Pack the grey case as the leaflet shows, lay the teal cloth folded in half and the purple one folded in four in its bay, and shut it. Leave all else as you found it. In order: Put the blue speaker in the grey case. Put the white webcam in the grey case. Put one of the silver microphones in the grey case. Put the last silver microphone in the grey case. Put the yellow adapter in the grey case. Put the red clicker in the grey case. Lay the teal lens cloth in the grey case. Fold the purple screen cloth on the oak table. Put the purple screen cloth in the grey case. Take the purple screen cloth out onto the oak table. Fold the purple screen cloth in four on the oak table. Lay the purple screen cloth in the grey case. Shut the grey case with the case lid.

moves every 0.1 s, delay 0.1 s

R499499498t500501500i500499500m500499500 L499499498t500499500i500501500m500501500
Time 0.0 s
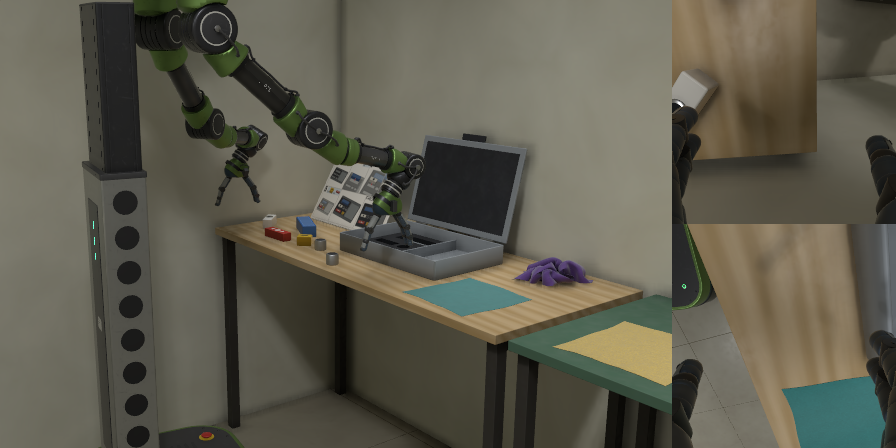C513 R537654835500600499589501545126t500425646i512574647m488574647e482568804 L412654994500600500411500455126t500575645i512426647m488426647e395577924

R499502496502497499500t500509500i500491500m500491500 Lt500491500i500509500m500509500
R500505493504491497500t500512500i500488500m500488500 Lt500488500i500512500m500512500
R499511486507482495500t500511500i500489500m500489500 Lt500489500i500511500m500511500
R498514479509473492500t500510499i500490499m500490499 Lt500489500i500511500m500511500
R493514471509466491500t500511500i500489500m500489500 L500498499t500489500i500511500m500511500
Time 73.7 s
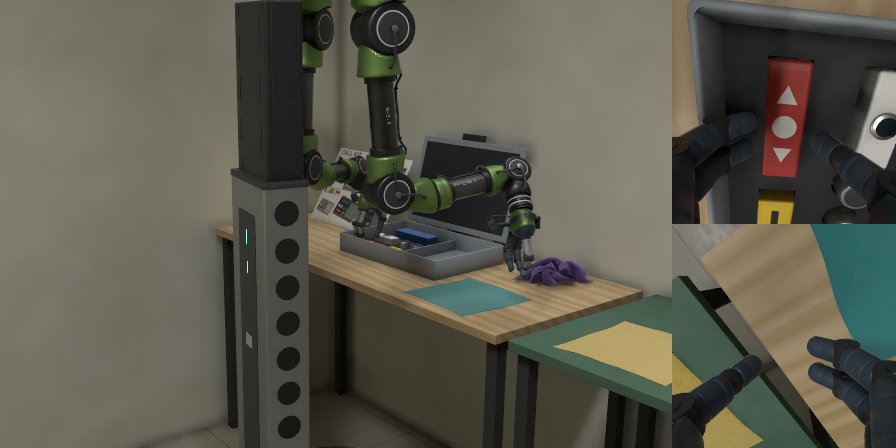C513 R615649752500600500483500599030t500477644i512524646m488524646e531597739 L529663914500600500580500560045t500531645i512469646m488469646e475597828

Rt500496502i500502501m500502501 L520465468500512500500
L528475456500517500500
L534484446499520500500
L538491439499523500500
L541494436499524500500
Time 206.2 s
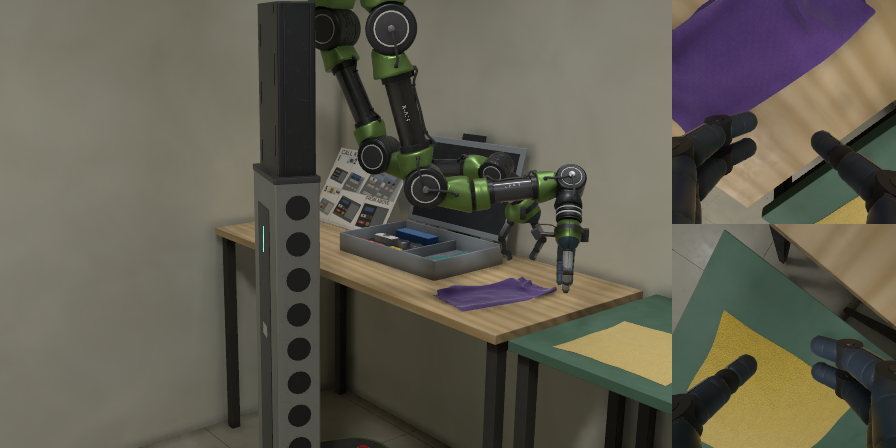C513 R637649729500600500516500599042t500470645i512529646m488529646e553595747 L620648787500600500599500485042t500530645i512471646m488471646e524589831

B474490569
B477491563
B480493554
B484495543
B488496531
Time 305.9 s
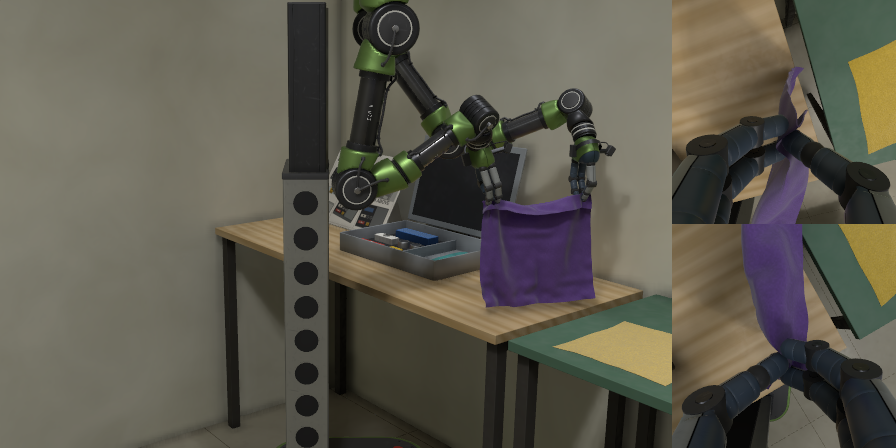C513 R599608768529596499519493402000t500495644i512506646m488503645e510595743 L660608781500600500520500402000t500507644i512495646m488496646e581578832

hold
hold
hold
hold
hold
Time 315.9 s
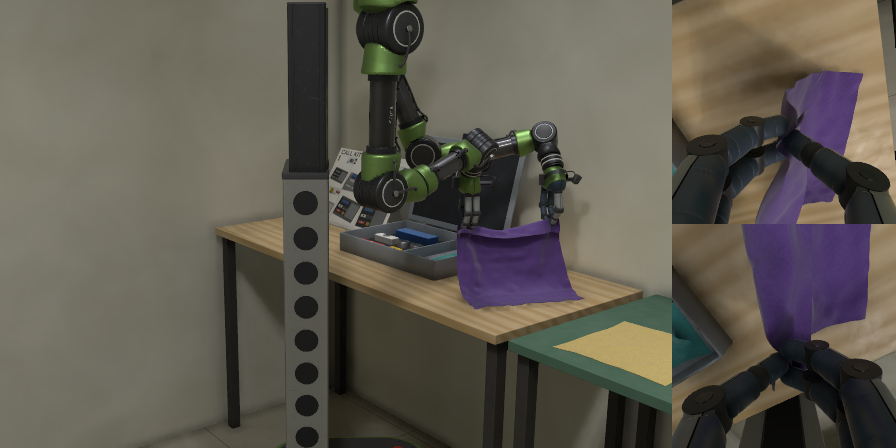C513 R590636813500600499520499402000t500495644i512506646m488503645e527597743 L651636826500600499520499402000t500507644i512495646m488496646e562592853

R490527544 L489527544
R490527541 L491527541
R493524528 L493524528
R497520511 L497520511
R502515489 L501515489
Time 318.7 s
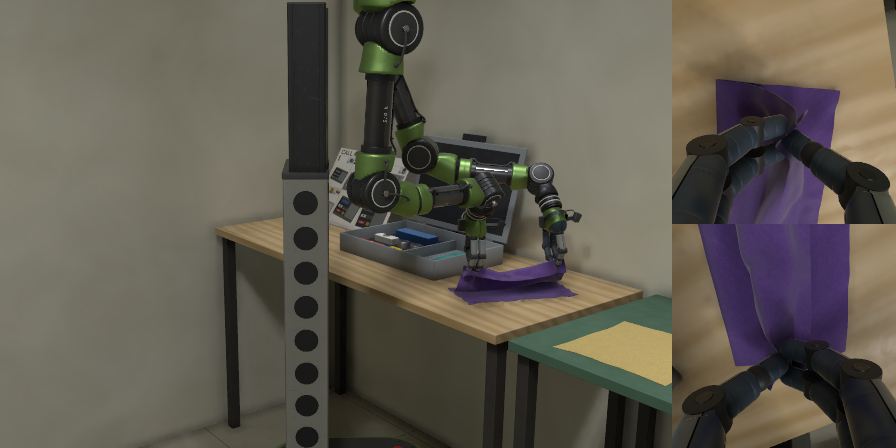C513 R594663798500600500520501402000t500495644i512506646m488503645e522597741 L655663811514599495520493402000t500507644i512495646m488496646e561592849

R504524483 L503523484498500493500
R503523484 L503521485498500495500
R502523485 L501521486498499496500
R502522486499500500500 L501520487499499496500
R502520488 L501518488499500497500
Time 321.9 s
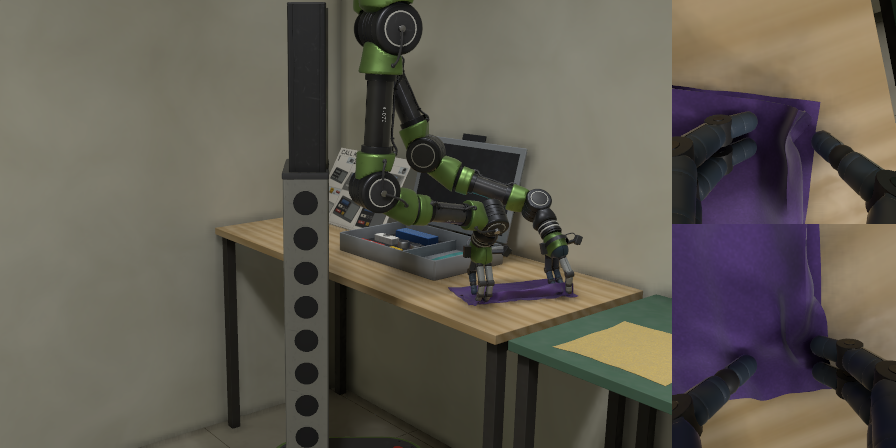C513 R597677789500600500521500402042t500470645i512529647m488529646e523597743 L657676802522597492520488403042t500531645i512471647m488471647e565590846

L502498486
L503498483
L503498480
L503493482
L502482488
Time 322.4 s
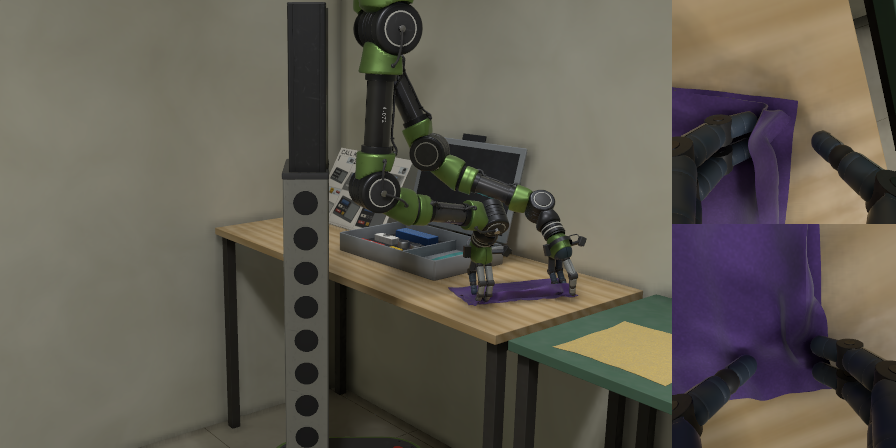C513 R597677789500600500521500402042t500470645i512529647m488529646e523597743 L659676796522597492520488403042t500531645i512471647m488471647e568588843

L500469495500501499500
L498459500501504499500
L496454502502509499500
L495456504503516499500
L492464506505525499500
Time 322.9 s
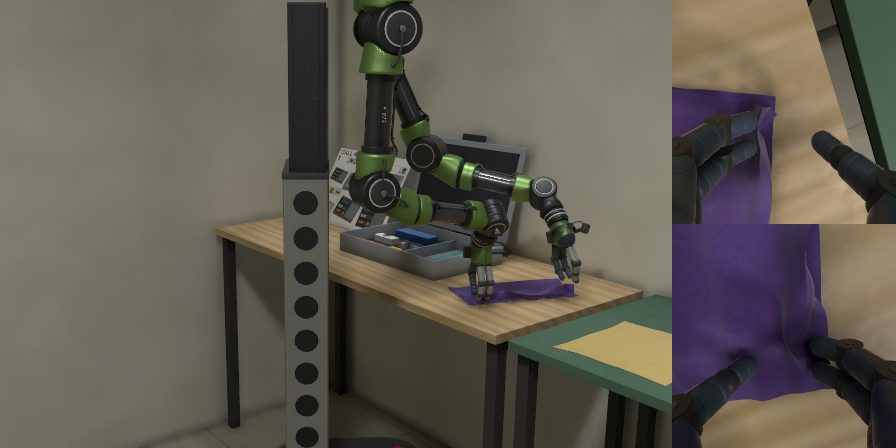C513 R596677789500600500521500402042t500470645i512529647m488529646e523597743 L659662794523597492514489402042t500531645i512471647m488471647e564590844

L489475508507537499500
L486484509510548499500
L485490510511555499500
L484494511512559498500
R499499499 L483496512512561498500
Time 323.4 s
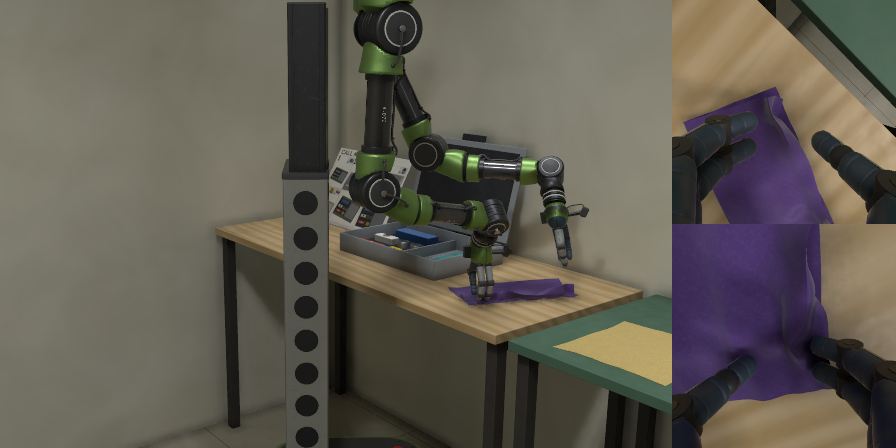C513 R597677789500600500521500402042t500470645i512529647m488529646e523597743 L654653797521597491456501410042t500531645i512471647m488471647e569588844

R500499497 L482496511512561497500
R500499493 L482496511511559494500
R501500490 L481497511511558488500
R502500486 L480498512510557481500
R503500485 L480498511509554478500
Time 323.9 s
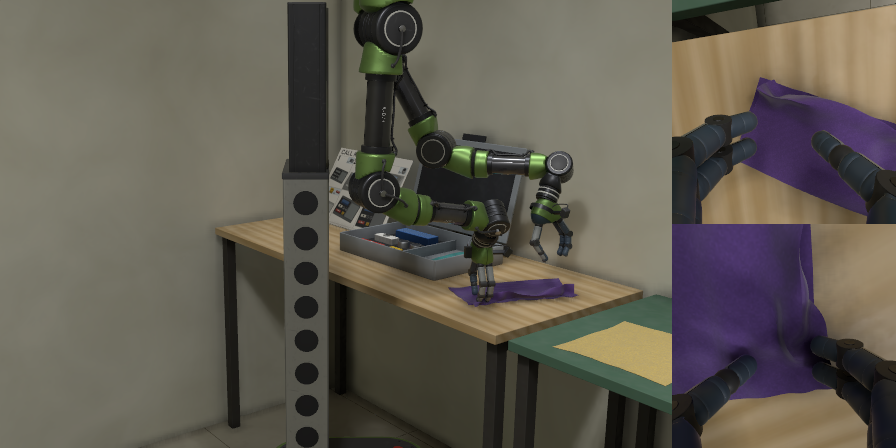C513 R597677787500600500521500402042t500470645i512529647m488529646e522597743 L648652802524596489406520474042t500531645i512471647m488471647e568588842

R502499486 L483498510509547482500
R502499488 L487498508509540486500
R502499489 L490498507509535490500
R502497490 L491499506509534492500
R501492494 L491498505510534495500
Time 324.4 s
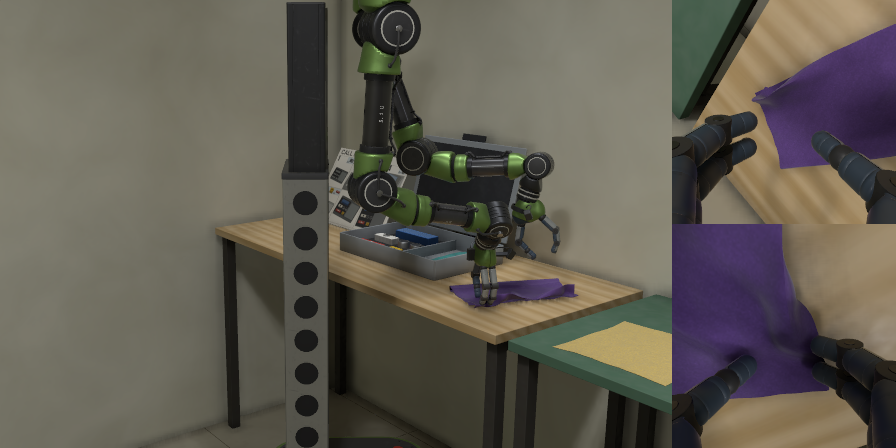C513 R598677781500600500521500402042t500470645i512529647m488529646e522597743 L642651806536591481416541537042t500531645i512471647m488471647e557593844

R500486497 L491498505512533497500
R499483499 L490498505513533498500
R499477500500499500500 L490498507514537500500
R500466501500497500500 L488497508518544504500
R500463501500496500500 L488497508518543506500
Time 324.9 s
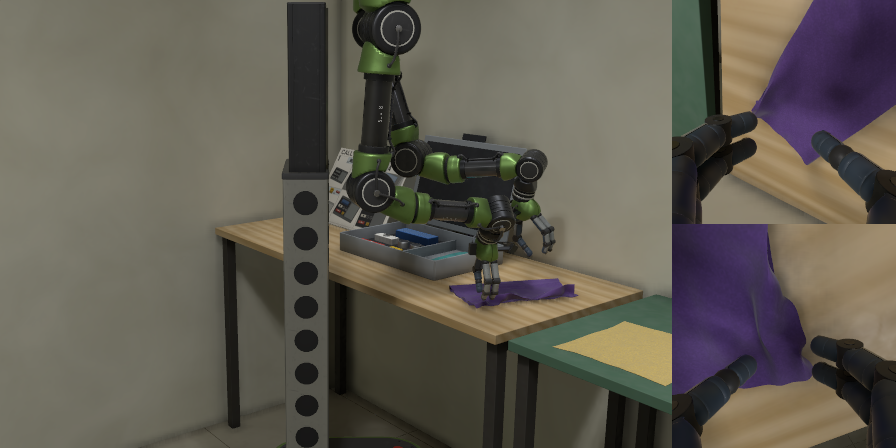C513 R599670780500600500522500402042t500470645i512529647m488529646e520597743 L638651808529593479447533578042t500531645i512471647m488471647e554593844

R500473500 L491498506514529505500
R499487500500498500500 L495499503507515503500
hold
hold
hold
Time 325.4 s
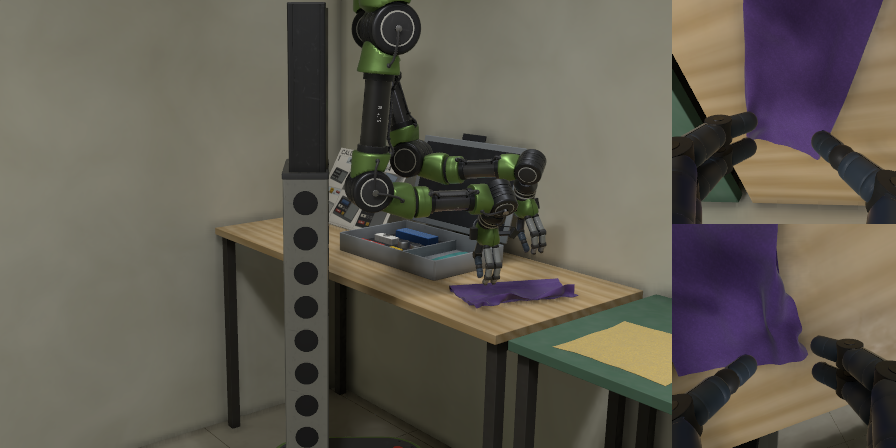C513 R599662780500600500525500403042t500470645i512529647m488529646e519597743 L636650810518597486475519595042t500531645i512471647m488471647e554593843

R501487501500493500500 L494498504505516504500
R503477502500485500500 L490497507510533507500
R505473503500472499500 L486497510511548505500
R507478504500461498500 L484497511509556502500
R509485505501456491500 L482497512506560499500
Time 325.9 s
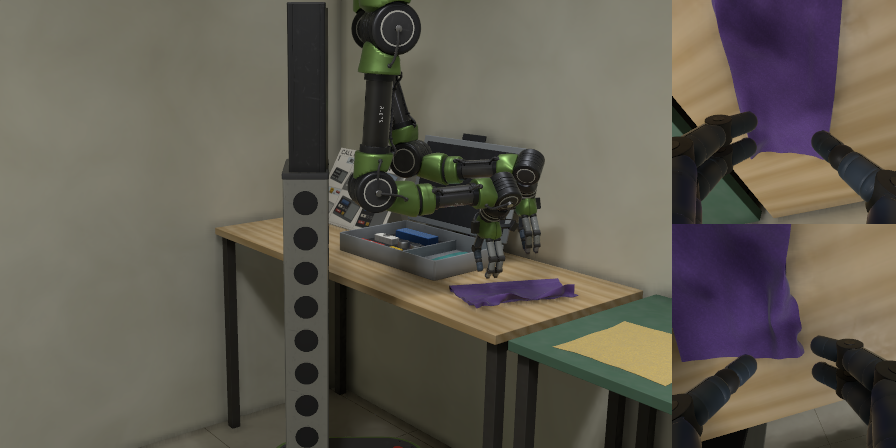C513 R600656781501600500544500410042t500470645i512529647m488529646e525597744 L633650812508599490511510599042t500531645i512471647m488471647e550594844

R509491506502455484500 L482497513504561497500
R509495506502454477500 L482497513503562496500
R508497505500453474500 L482496512503560496500
R507498504498456476500 L485496510502551497500
R506498502496461480500 L489497508502540497500
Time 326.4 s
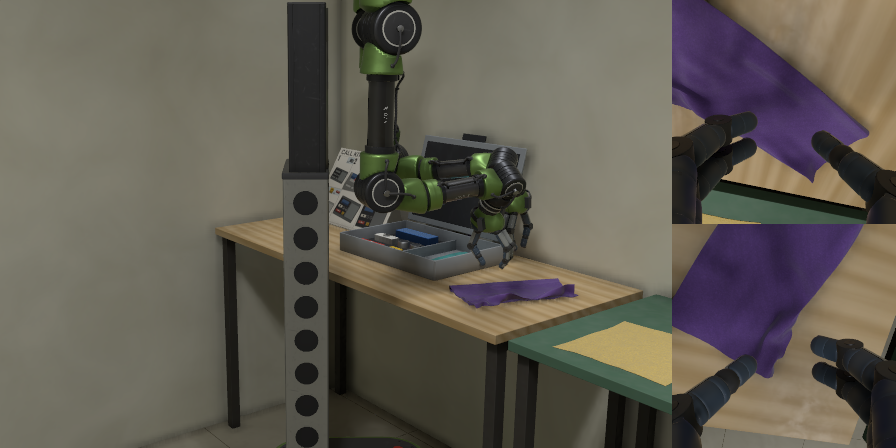C513 R605653783524597509588482455042t500470645i512529647m488529646e524597743 L625649816502600491583504556042t500531645i512471647m488471647e533597854

R507498501494465484500 L491498507501532498500
R507499500493467485500 L492499505501528498500
R507499499492466487500 L493499504501522498500
R507499497490465488500 L495499503501517499500
R507498496488463489500 L495499503500513499500
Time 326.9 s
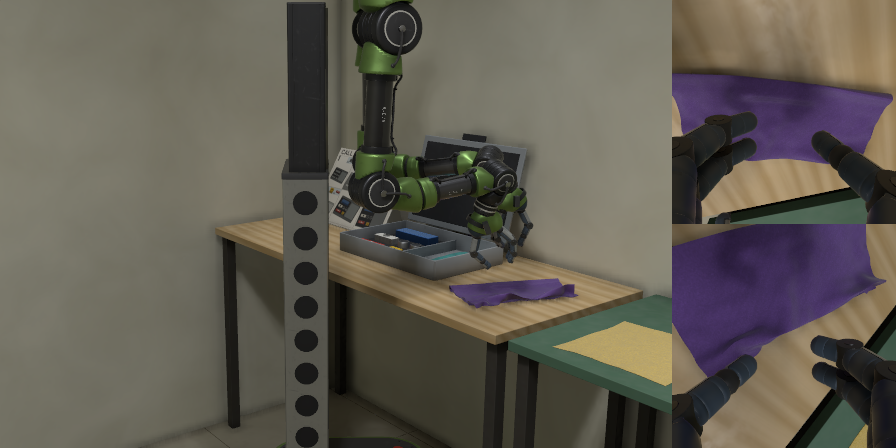C513 R608652783539590518591460505042t500470645i512529647m488529646e522597742 L622648819501600492599501516042t500531645i512471647m488471647e526597858

R508498496487463490500 L496499502500511499500
R509498495487463492500 L497499502500508499500
R510498494486463495500
R510498493484463497500
R511498493483463499500
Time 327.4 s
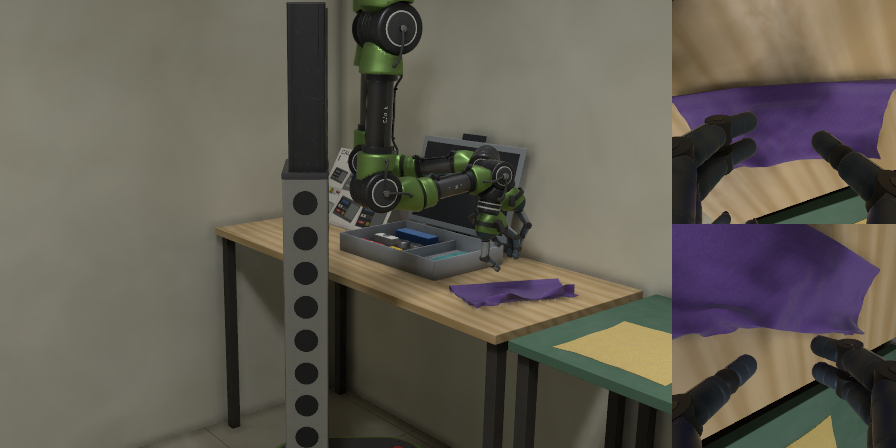C513 R612652781538590523569456557042t500470645i512529647m488529646e525597743 L621648820501600492600500503042t500531645i512471647m488471647e525597858

R515497491480457503500
R519497489477451508500
R523496488477449515500
R523496488479451519500
R521496491484451515500
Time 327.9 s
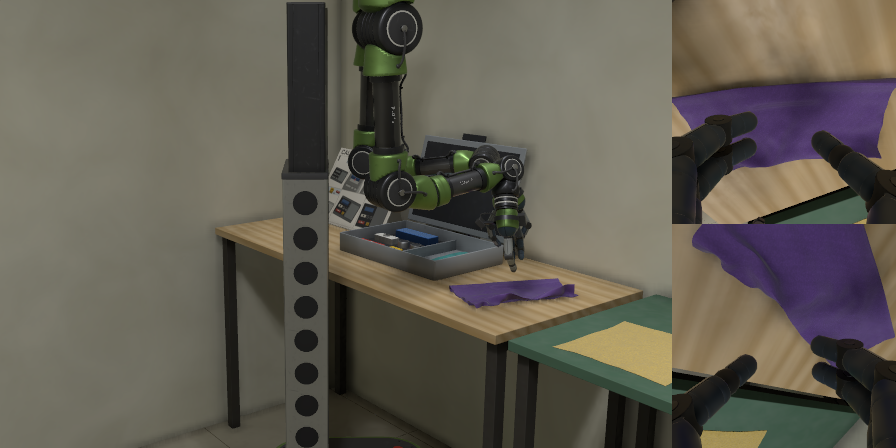C513 R619651777516598514520483596042t500470645i512529647m488529646e538597749 L621648820501600492600500503042t500531645i512471647m488471647e524597858

R516496497489449509500
R511496505495445502500
R507496512498442498500
R504497519500440496500
R502497524501439495500
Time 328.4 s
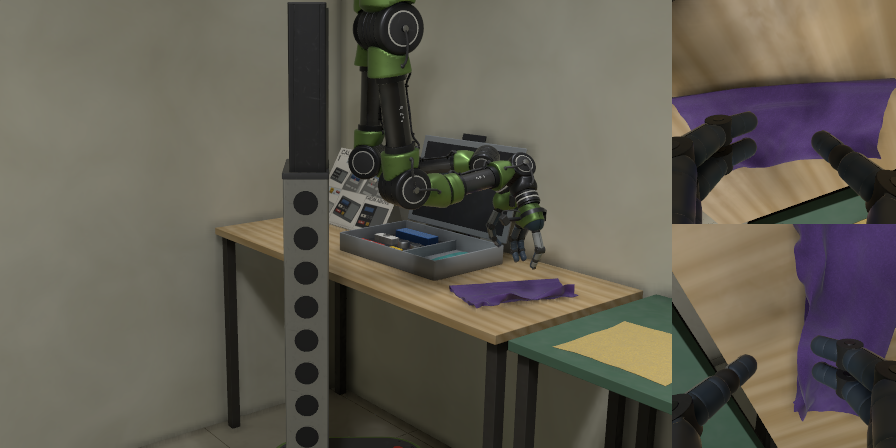C513 R625650778499600506448494585042t500470645i512529647m488529646e539597750 L621648820501600492600500503042t500531645i512471647m488471647e524597858

R501497527502439495500
R501496528502440495500
R501496527502442495500
R501496525503446495500
R501497520503457496500
